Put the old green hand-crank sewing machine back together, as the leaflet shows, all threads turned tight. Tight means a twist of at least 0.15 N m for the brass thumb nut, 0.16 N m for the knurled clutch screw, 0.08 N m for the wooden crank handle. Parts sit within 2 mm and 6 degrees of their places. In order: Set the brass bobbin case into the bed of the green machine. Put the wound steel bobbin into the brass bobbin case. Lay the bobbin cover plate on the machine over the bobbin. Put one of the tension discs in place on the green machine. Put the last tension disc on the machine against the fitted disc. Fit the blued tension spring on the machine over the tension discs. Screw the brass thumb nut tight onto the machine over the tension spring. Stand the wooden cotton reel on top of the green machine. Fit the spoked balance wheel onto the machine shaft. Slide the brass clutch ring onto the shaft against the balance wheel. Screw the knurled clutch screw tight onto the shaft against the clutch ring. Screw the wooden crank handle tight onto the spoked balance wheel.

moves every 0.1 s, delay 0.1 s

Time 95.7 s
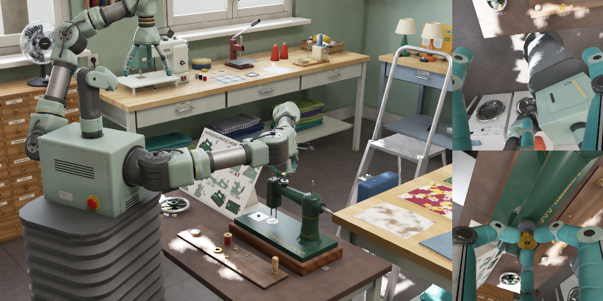C522 R553726745501600500416501446019t500481632i516508632m485508632e535672676 L433627749500600500588500453142t500582647i571459647m429459647e370599740

R499499500500572500500
R499499500500571500500
R499499499500571500500
R499499499500572499500
R499499499500572499500e499513505
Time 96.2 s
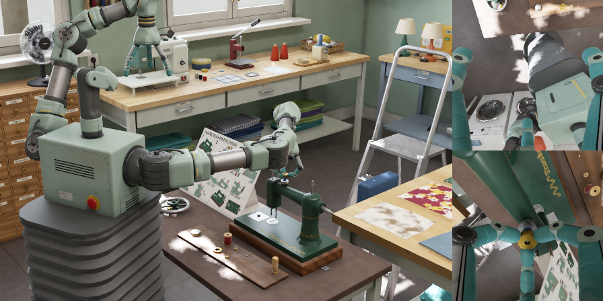C522 R553726745500600500413500549019t500481632i516508632m485508632e535675677 L433627749500600500588500453142t500582647i571459647m429459647e370599740

R499499499500572500500
R498499499501572500500i493498497
R498499499501572500500
R498499499500572500500
R498499499500568500500
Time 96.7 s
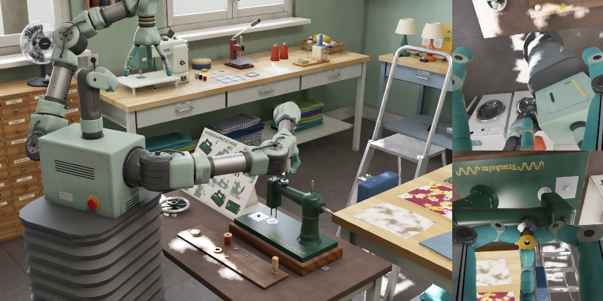C522 R553726745500600500503500600019t500481632i515508632m485508632e534680678 L433627749500600500588500453142t500582647i571459647m429459647e370599739

R498499499500547500500
R498499499500524499500
hold
hold
hold
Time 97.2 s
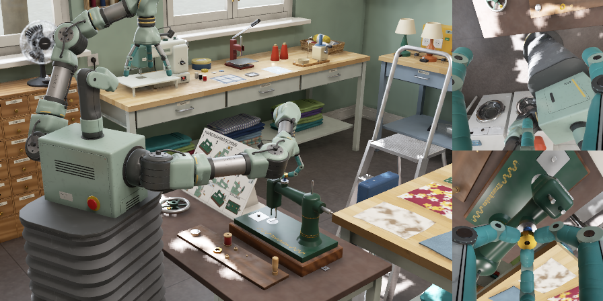C522 R553726745501600500562500578019t500481632i515509632m485508632e534683679 L433627750500600500588500453142t500582647i571459647m429459647e370599739

Rt500503498i495497497m504496497
R498499499500499500500t500501499i498499499m502499499
R498499499500498500500t500499500i501500500m499500500
R498499499500494500500t500498500i502501500m498501500
R498498499500474500500t500496500i503502500m497501500
R498498499500451500500t500496500i503502500m497502500
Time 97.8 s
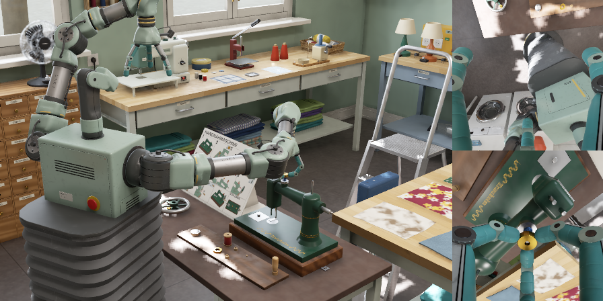C522 R553726745500600499558500581023t500480632i517510632m483509632e534683679 L433627749500600500588500453142t500582647i571459647m429459647e370599739

R498497499500434500500
R499498499500428500500t500499500i502501500
R499498500500427500500i502501500m499501500
R499498500500426500500t500500501
R498498499500426500500
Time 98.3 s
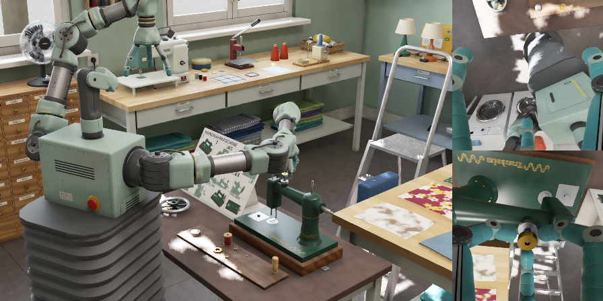C522 R553726745501600500464500593030t500477632i520512632m480511632e534679677 L433627749500600500588500453142t500582647i571459647m429459647e370599739

R498497499499426500500m499501501
R498498499499426500500
R498497500500426500500
R498498499500426500500
R499498499500426500500
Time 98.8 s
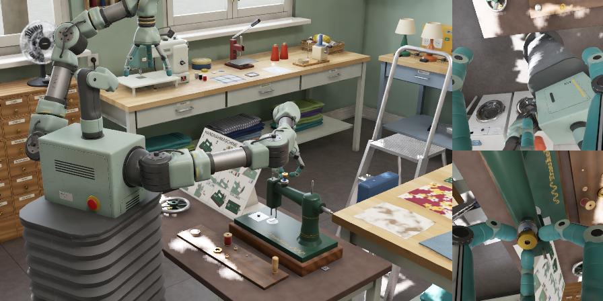C522 R553726745501600500400501508031t500476633i521512632m479512633e535674677 L433627749500600500588500453142t500582647i571459647m429459647e370599739

R499498499499426500500
R498498499499426500500
R498498500500426500500
R498498499500426500500
R499498499500427500500
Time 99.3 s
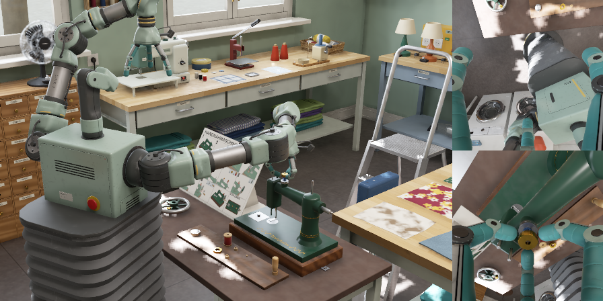C522 R553726745501600500450500414031t500476633i521512632m479512633e534669677 L433627750500600500588500453142t500582647i571459647m429459647e370599739

R499498499500426500500
R498498499500426500500
R498498499500426500500
R498498499499426500500
R498497499499426500500
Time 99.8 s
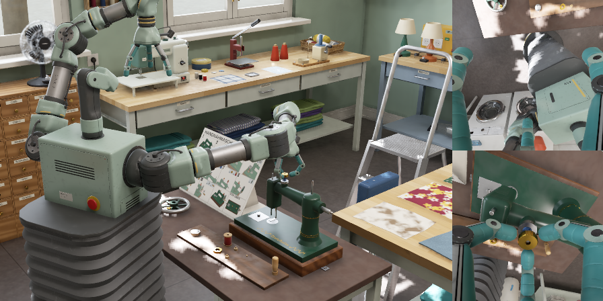C522 R553726745501600500556500417031t500476633i521512632m479512633e534666676 L433627749500600500588500453142t500582647i571459647m429459647e370599739

R498498499499426500500
R499497500500426500500
R498498499500426500500
R498498499500430500500
R498498499500451500500
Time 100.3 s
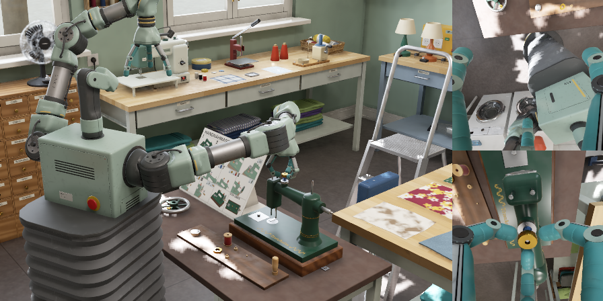C522 R553725745501600500599499514031t500476633i521512632m479512633e533663676 L433627750500600500588500453142t500582647i571459647m429459647e370599739

hold
R498498500500492500500
hold
hold
R499498499500501500500t500504500i497498500m504498500
Rt500505500i496498500m505497500
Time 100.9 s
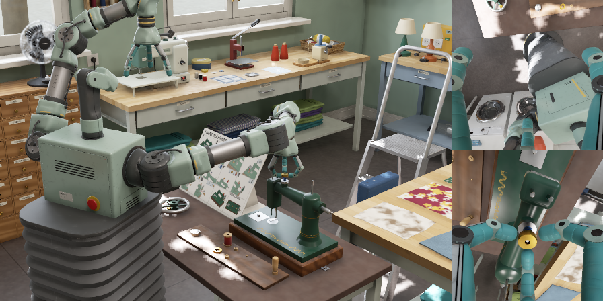C522 R553725745501600500589499545031t500476633i521512632m479512633e533662676 L433627750500600500588500453142t500582647i571459647m429459647e370599739

R498499499500502500500t500505500
R498499499500506500500t500504500i496498500m505497499
R498499499500526500500t500498500i496498501m501500500
R498498499500549500500t500499499i498499500
R498499500500566500500t500501498i498499498m503497498
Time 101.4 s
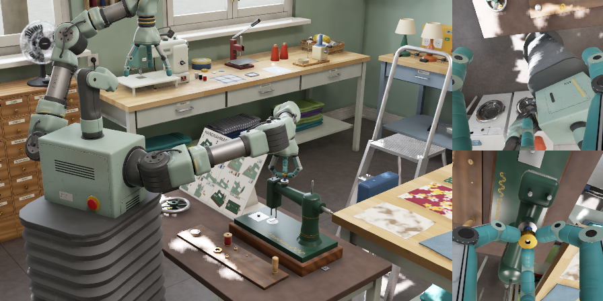C522 R553725745500600500594500535021t500481633i516510633m484510633e533662676 L433627749500600500588500453142t500582647i571459647m429459647e370599739

R498499499500572500500t500504498i495498496m506495496
R498498499500574499500t500505497i493497495m508494494
R498498499500574499500i494497496m508495495
R498498499501574499500t500504498
R498498499501574500500m507495496e501510503
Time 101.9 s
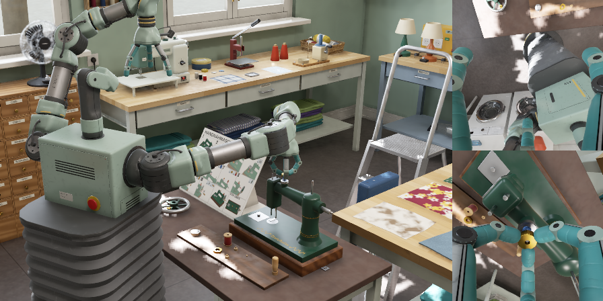C522 R553725745501600499577499436020t500482631i516508632m485510632e534664677 L433627749500600500588500453142t500582647i571459647m429459647e370599739

R498497499501574500500
R498498500500574500500
R498498500500574499500
R498498500500574499500
R498498499500574499500
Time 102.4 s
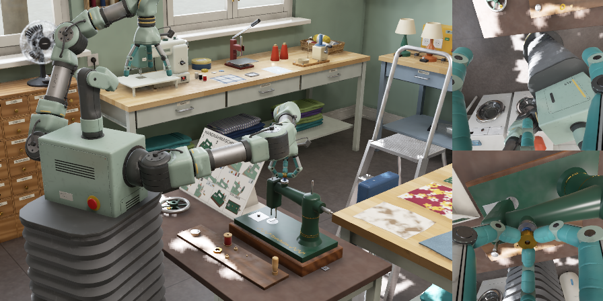C522 R553726745500600500477500403020t500482631i516508632m485510632e534668676 L433627749500600500588500453142t500582647i571459647m429459647e370599740

R498498500501574500500
R498498500501574500500
R498498500500574500500
R498498499500574500500e499513505
R498498499500575499500
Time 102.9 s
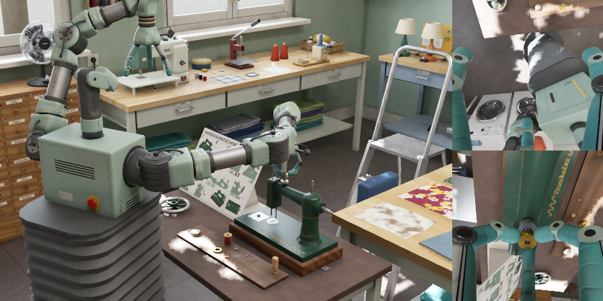C522 R553726745500600500402500479020t500482632i516508632m485510632e535671676 L433627749500600500588500453142t500582647i571459647m429459647e370599740

R498498499500575499500
R499498499500574500500
R498498499500574500500
R498498499500574500500
R498498499500574500500
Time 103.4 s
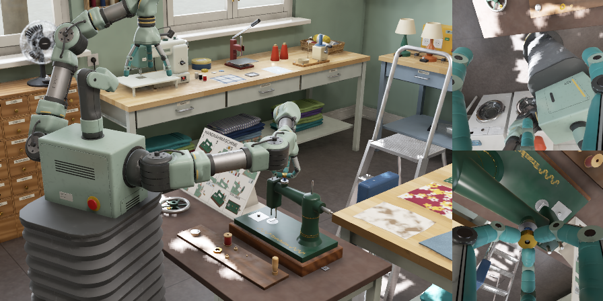C522 R553726745500600500430500572020t500482632i516508632m486510632e535676677 L433627750500600500588500453142t500582647i571459647m429459647e370599739

R498498499501574500500
R498498499501574499500
R498498499500570499500
R498498499500549500500i494499497
R498498499500525500500
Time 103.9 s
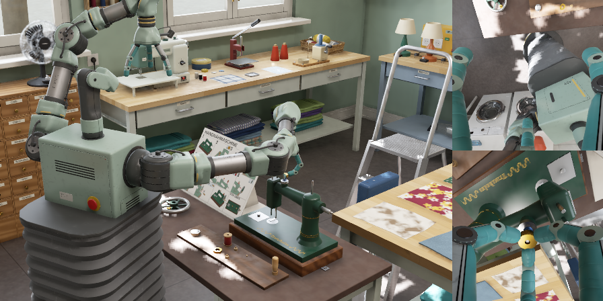C522 R553726745501600500543500590020t500482632i516508632m485510633e534681678 L433627749500600500588500453142t500582647i571459647m429459647e370599739

Ri495499498m505496496
Rt500503498i496500498m504497497
hold
Ri496499498
hold
hold
R498497499
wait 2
Rt500501499i498499499m503498498
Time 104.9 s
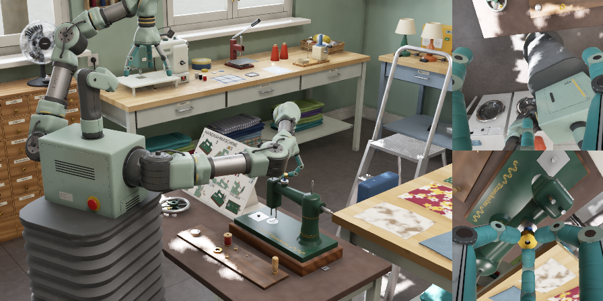C522 R553726745500600500562500579020t500482631i516509632m485510633e534681678 L433627750500600500588500453142t500582647i571459647m429459647e370599739

Rt500499500i499500500m501500500
R498497499500499500500t500498500i501501500m499501500
R498498499500494500500t500497500i502502500m497501500
R498498499500474500500t500496500i504502500m496502500
R499498499500451500500t500497500
R499498499500434500500m497501500
R499499499500428500500i501501500
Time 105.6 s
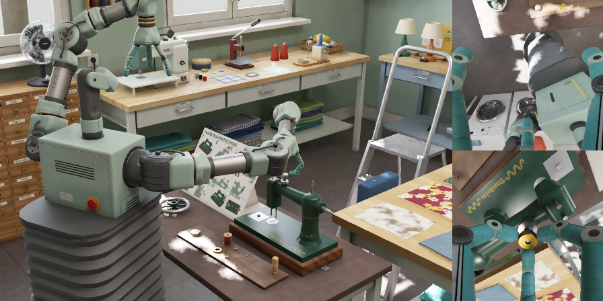C522 R553725745500600500539500592029t500477632i519511632m481512633e534680678 L433627749500600500588500453142t500582647i571459647m429459647e370599739

R499499499500426500500t500499501
R498498499500426500500
R498498499500426500500
R498498500500426500500
R498498500499426500500
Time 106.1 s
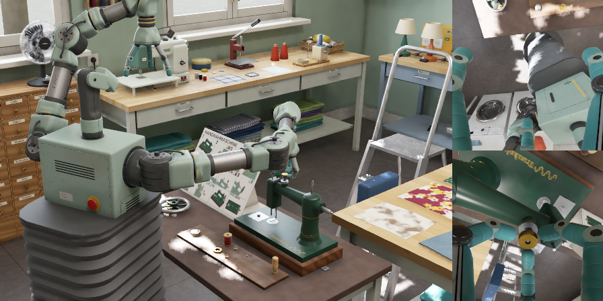C522 R553725745500600500435500576031t500476632i520512633m479512633e535675677 L433627749500600500588500453142t500582647i571459647m429459647e370599739

R498498500499426500500
R498498499500426500500
R499498499500426500500
R499498499500426500500
R499498499500426500500
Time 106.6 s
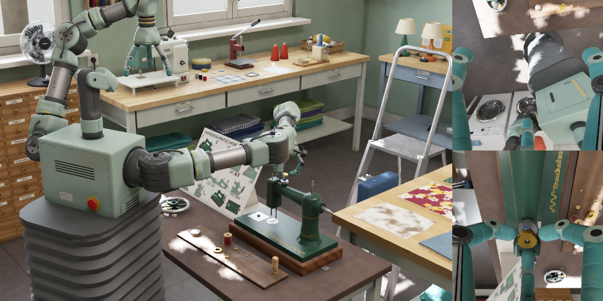C522 R553725745500600500403500474031t500476632i520512633m479512633e534671676 L433627750500600500588500453142t500582647i571459647m429459647e370599739

R498498499500426500500
R498498499500427500500
R498499499500426500500
R498498499500426500500
R498498499500426500500
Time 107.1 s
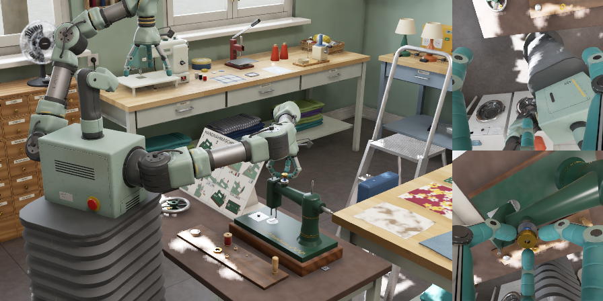C522 R553725745500600500481500402031t500476633i520512633m479512633e534667676 L433627749500600500588500453142t500582647i571459647m429459647e370599739

R498498499500426500500
R499498499500426500500
R498498499499426500500
R498498500500426500500
R498499499500426500500
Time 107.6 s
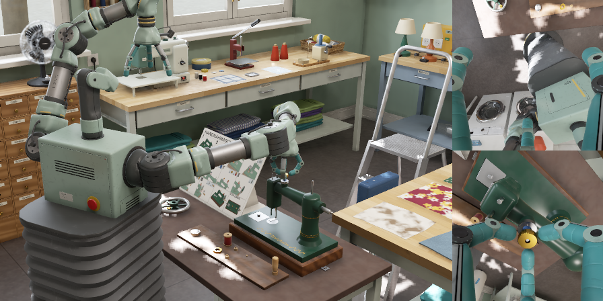C522 R553725745500600500580500440031t500476633i520512633m479512633e534664676 L433627749500600500588500453142t500582647i571459647m429459647e370599739

R498499499500426500500
R499498499500430500500
R498498499499451500500
R499498500500475500500
R498498500
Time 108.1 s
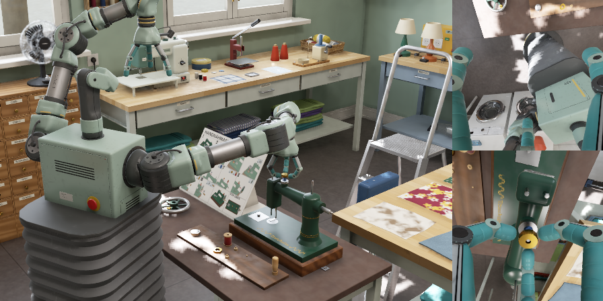C522 R553725744500600500592500538031t500476633i520512633m479512633e533662676 L433627749500600500588500453142t500582647i571459647m429459647e370599739

hold
hold
Rt500505500i496498500m504497500
R498498499500501500500m505497500
R498498499500502500500t500505500i496497500
R498498499500506500500t500504500i496497500m505497499
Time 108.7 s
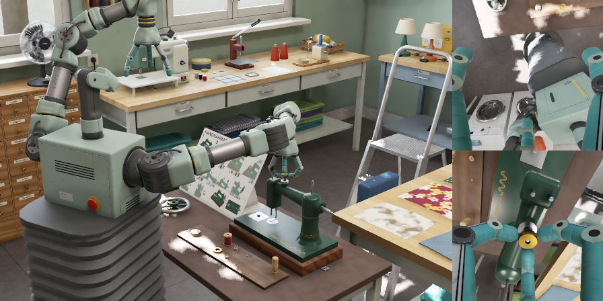C522 R553725745500600500590500544026t500479633i518511633m482511633e533662676 L433627749500600500588500453142t500582647i571459647m429459647e370599739

R499499499500526500500t500503500i496497500m501499499
R499499499500549499500t500499500i499499499m502499499
R498499499500566499500t500501498i496498497m504497497
R498499499500572499500t500503497i493497495m507495495e501510503
R498499499500574500500t500505497i492497495m507495495
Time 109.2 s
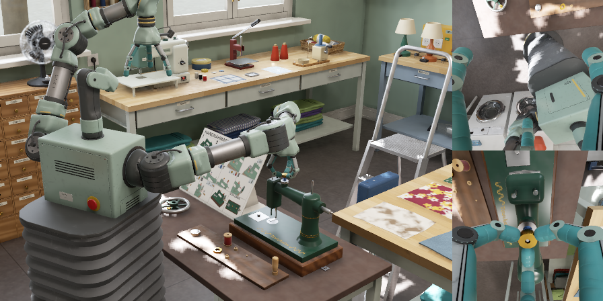C522 R553725745501600500600499498021t500481633i517508633m484510633e533663676 L433627749500600500588500453142t500582647i571459647m429459647e370599739

R498498499501574500500t500504498
R498498499501574500500
R498498499501574499500
R498498499500574500500
R498498499500574500500
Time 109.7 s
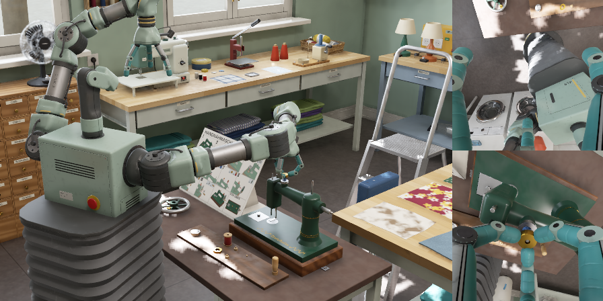C522 R553726745500600500542500409019t500482632i516508632m485509632e534666676 L433627750500600500588500453142t500582647i571459647m429459647e370599740

R498498499500574500500
R498498499500574499500
R498498499500574499500
R498498499500574499500
R498498499501575500500
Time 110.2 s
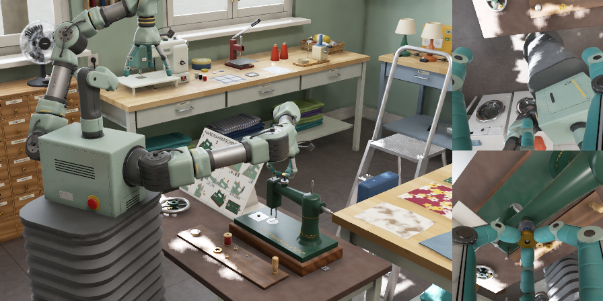C522 R553726745501600499437500422019t500482632i516508632m485509632e534669676 L433627750500600500588500453142t500582647i571459647m429459647e370599740

R498498499501575500500
R499498499500574500500
R499498499500574500500
R498498499500574500500
R498498499500574499500
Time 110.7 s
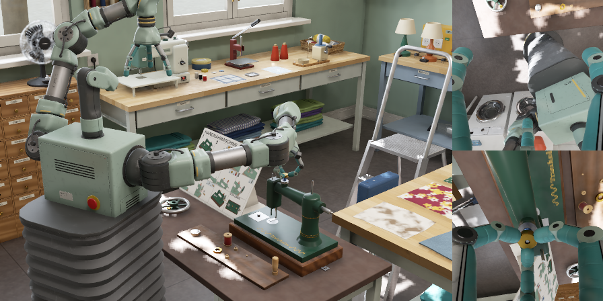C522 R553726745500600499403500523019t500482632i515508632m484509632e535673677 L433627750500600500588500453142t500582647i571459647m429459647e370599740

R498498499500574499500e499515506
R499498499500574500500
R499498499501574500500
R498498499501574500500
R498498499500574499500
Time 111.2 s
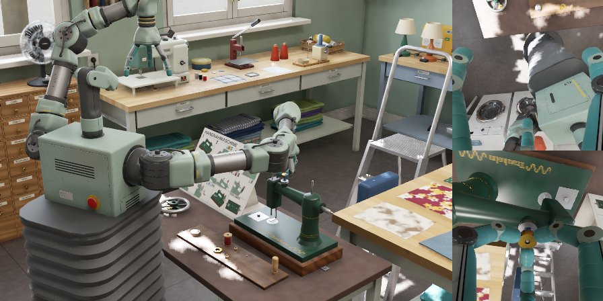C522 R553726745500600500479500598019t500482632i515508632m485509632e534678677 L433627750500600500588500453142t500582647i571459647m429459647e370598740

R498498499500570500500
R498498499500549500500
R498498499501526500500
hold
hold
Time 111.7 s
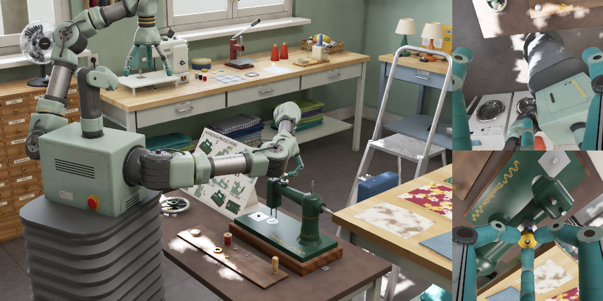C522 R553726745500600500561500579019t500482632i515508632m484509632e534682678 L433627750500600500588500453142t500582647i571459647m429459647e370598740

hold
R498498499500499499500t500503498i495498497m505497497
R498498499500498499500t500501499i498499499m502499499
Rt500499500i501500500m499500500
R498498499500494500500t500498500i502501500m498501500
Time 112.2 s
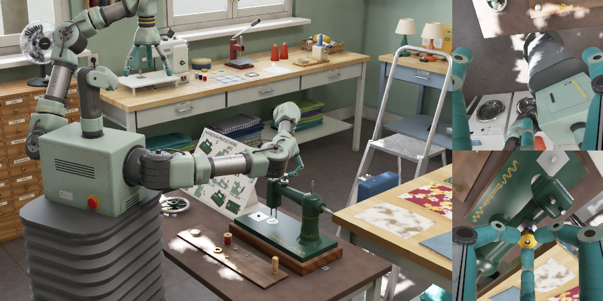C522 R553726745501600500562500579020t500482632i516509632m484509632e534682678 L433627750500600500588500453142t500582647i571459647m429459647e370598740

R498498499500474500500t500496500i503502500m497502500
R499498499499451500500t500496500i503502500m497502500
R499498499499434500500
R499498499499428500500i502501500m498501500
R498498499500426500500
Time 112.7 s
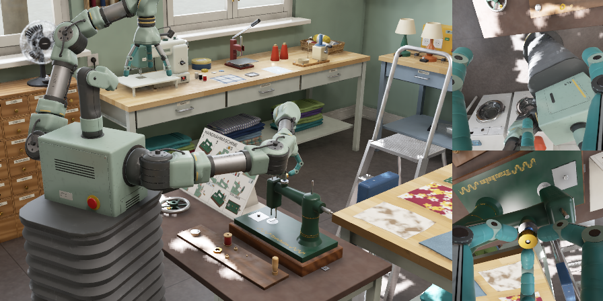C522 R553726745501600499508500600029t500477632i519511632m480511633e534679678 L433627749500600500588500453142t500582647i571459647m429459647e370598740

R498498499500426500500t500499501i501501500
R498498499500426500500
R498498499499426500500
R498498500499426500500
R498498500499426500500
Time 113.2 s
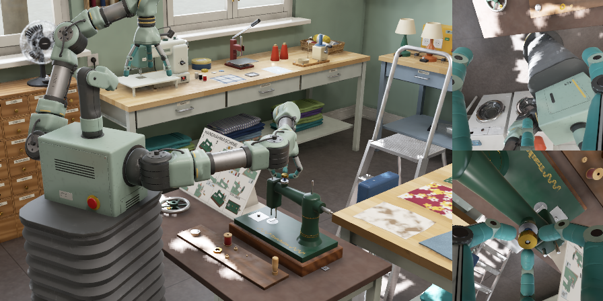C522 R553726744501600500414501550031t500476633i520512632m480512633e535674676 L433627749500600500588500453142t500582647i571459647m429459647e370598740

R498498500500426501500
R498498499500426501500
R499498499500426500500
R499498499500426500500
R498498499500426500500
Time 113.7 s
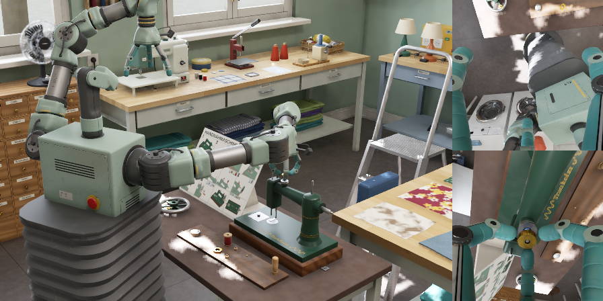C522 R553725745500600500417500444031t500476633i521512632m480512633e535670676 L433627750500600500588500453142t500582647i571459647m429459647e370598740

R498498499500426500500
R498498499500426500500
R498499499500426500500
R498498500500426500500
R498498499500426500500
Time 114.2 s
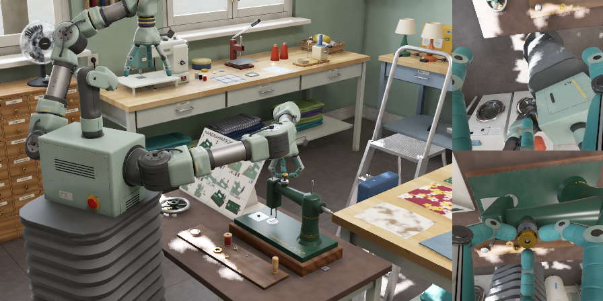C522 R553726745500600500514500401031t500476633i521512632m480512633e534667676 L433627750500600500588500453142t500582647i571459647m429459647e370598740

R499498499500426500500
R499498499500427500500
R499499499499427500500
R498498499499426500500
R498498500500426500500
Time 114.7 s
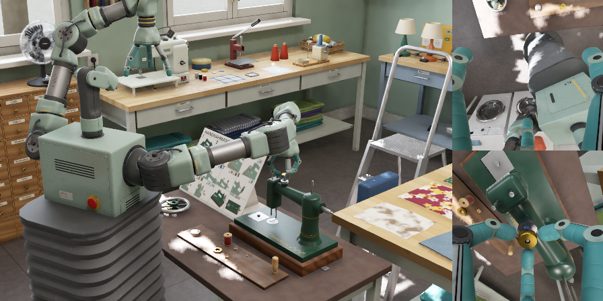C522 R553726745500600500595500469031t500476633i521512632m480512633e534664676 L433627749500600500588500453142t500582647i571459647m429459647e370598740

R498498500500430500500
R498498499500451500500
R498498499500474500500
hold
hold
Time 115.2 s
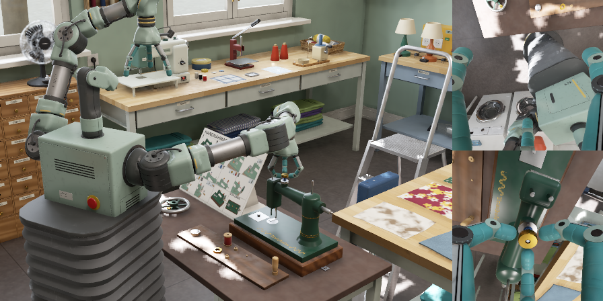C522 R553725745500600500590500545031t500476633i521512632m480512633e533662676 L433627749500600500588500453142t500582647i571459647m429459647e370598740

hold
R498499499500501500500t500505500i497498500m504498500
R498499499500502500500t500506500i496498500
Ri496498500m504498500
R499498499500506500500t500504500i496497500m504497500
R499498499500526500500t500503500i496497500m504498500
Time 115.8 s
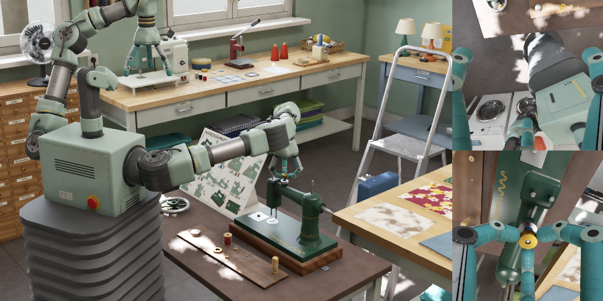C522 R553726745500600500590500544023t500481633i517510632m483510633e533662676 L433627750500600500588500453142t500582647i571459647m429459647e370598740

R498498499500549499500t500499499i499499499m501499499
R498498499500566499500t500501498i496499497m503498497
R498498499500572499500t500504496i493497495m506496495
R498498499501574500500e501511503
R498498499501574500500
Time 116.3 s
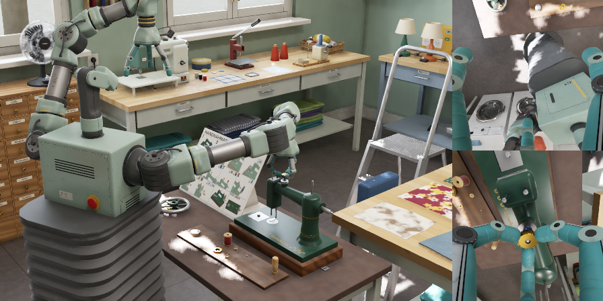C522 R553726745501600499597499476020t500481632i517509632m485509632e534663676 L433627750500600500588500453142t500582647i571459647m429459647e370598740

R498498499501574500500
R498497499500574499500
R498497499500574499500
R498498499500574499500
R498498499501574500500
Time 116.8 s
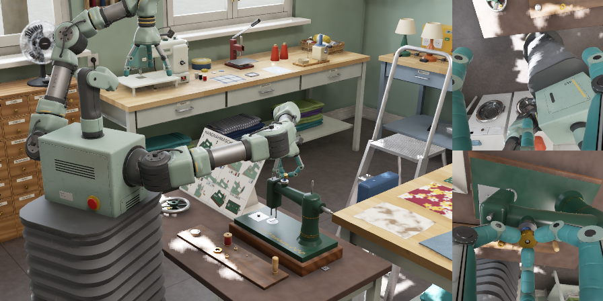C522 R553726745501600499521499402020t500482632i516508632m485509632e534667676 L433627750500600500588500453142t500582647i571459647m429459647e370599740

R498498499501574500500
R499497499501575500500
R498498499500575500500
R498498499500574499500
R498498499500574499500
